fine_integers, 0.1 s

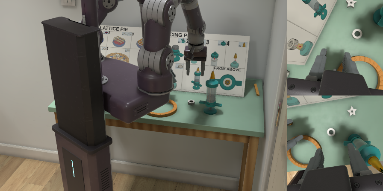R 440 -80 978, 14 7 -99, 53 -85 1, 54. L 430 45 912, 41 -25 -88, -68 -72 -11, 37. Base. Camera -810 -999 1679, 62 63 -47, 70 -71 -2
44024,-8013,97829,-29785,-8604,-2400,5371,43007,4488,91243,27443,-11331,7510,3712,0,0,0

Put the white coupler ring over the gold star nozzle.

44592,-6309,92563,-30549,-6548,-1071,5371,41974,8860,94010,29088,-10027,6606,3712,22,-8,3
